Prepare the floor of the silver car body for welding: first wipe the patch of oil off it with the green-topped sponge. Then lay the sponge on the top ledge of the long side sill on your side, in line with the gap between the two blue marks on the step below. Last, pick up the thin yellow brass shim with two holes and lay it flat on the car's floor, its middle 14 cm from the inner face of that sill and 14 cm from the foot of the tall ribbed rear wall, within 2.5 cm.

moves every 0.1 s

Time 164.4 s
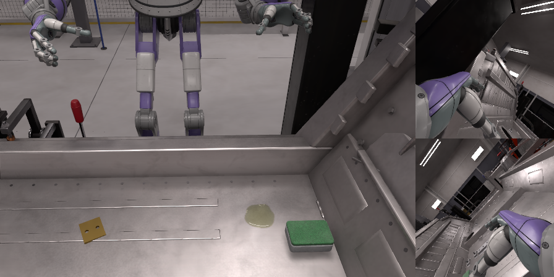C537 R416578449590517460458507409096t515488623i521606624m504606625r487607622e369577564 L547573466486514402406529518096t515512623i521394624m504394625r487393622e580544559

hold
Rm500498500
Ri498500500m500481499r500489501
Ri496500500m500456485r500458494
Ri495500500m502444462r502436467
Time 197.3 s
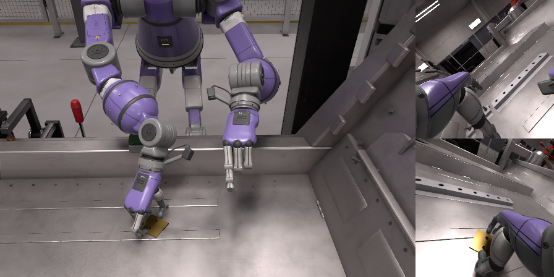C537 R467665383514599491448500414027t517519608i517577609m506545563r490543556e427600467 L513623382502592461519538591072t515512623i516395624m506456574r490460566e540619486

hold
hold
R500499499t499517494i502481492 Lt500494502i499502501
R500498499t500507498i501491498 Lt500488501i499507501
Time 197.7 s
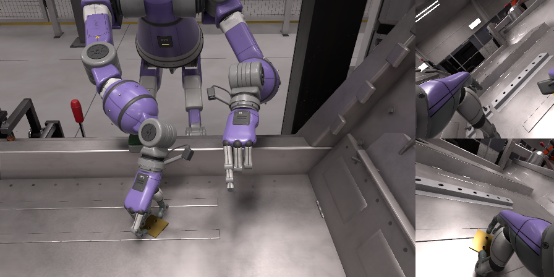C537 R467665383514599491448500415027t516519608i517577609m506545563r490543556e427600467 L513623382502592461519538591069t515510624i515396624m506456574r490460566e540619486

R500495500t500499500i500500501 Lt500485501i499511501
R500492500t500499500i500502502 Lt500488499i500513500
R500486500t501498501i500503504 Lt500491495i500513493
R499480500500499500500t499494505i499506507m500499503r500499502 Lt500495494i500507495
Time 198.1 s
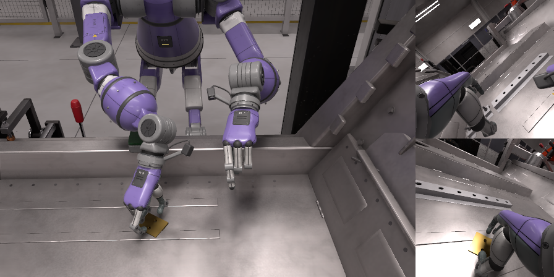C537 R467661383514599491448499414030t517517608i517579612m506545563r490543556e426598466 L513623382502592461519538591044t515494622i515414622m506456574r490460566e540619486

R492472500499498501500t499490511i499510514m500499506r500498506 Lt500496493i500504492
R483467499497496502500t499489514r500497507 Lt500498495i500501496
R471467499495493504500i499505506m500500506r500498506 Lt500497499i500503499
R461470499494491505500m500500506r500499505e447490498 L498501500t499500499i500500499
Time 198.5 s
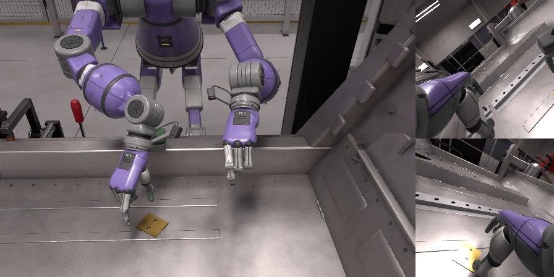C537 R459648382511598486455493411046t516505623i515589624m506543570r490540563e413593463 L514623382502592461519538591039t515490617i515416617m506456574r490460566e540619486

R455473499494490506500 L491505500502502500500t498500499
R454473498493489506500t500499500m500500503 L482510500504504499500t500501498
R456474498493489506500 L472516500507506499500t501500499
R454473498493490506500 L463522501509508499500
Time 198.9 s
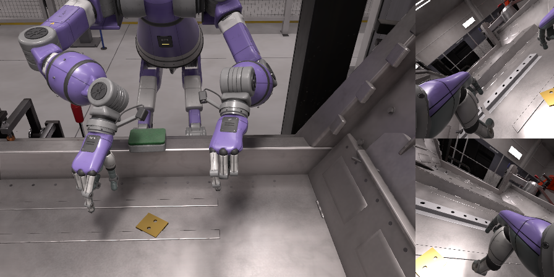C537 R440637381505597477470480407047t516504623i515589624m506543574r490540566e391588465 L505628382500595468525531592040t515491615i515416616m506456574r490460566e537619484

R455474499493490506500 L457526501510509498500
R455474499493490506500 L454527501510510498500
R455474499493490506500 L452528501511510498500
R456475498493490506500 L452529501511510499500
